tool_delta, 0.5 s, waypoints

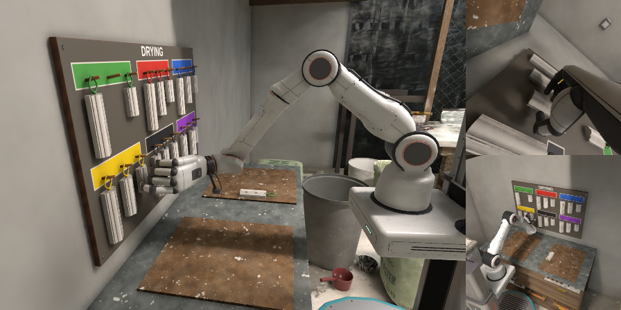R -283 367 850, -99 0 14, -14 0 -99, 32, tips 22 30 159, 22 104 162, 9 62 105, -14 57 94, -30 56 84. Base. Camera 1382, 0 32 95, 100 1 0

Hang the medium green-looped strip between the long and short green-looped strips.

R536399370502562502501t500499502i500500500m500500499r500500500l500500500 B500500500
